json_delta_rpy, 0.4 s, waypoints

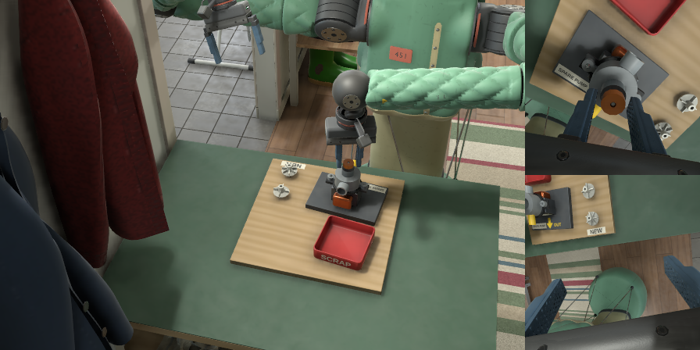R 464 -437 1112, 26 32 -91, 7 -95 -31, 110. L 649 -123 971, 0 0 -100, 27 -96 0, 35. Base. Camera 1817 28 2052, -69 -22 -69, -26 97 -5

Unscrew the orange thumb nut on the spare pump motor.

{"right": {"position": {"x": 0.0, "y": 0.1, "z": 0.2}}, "left": {"position": {"x": 0.6, "y": -0.3, "z": -0.6}, "rotation": {"roll": -0.1, "pitch": -0.4, "yaw": -50.1}}}
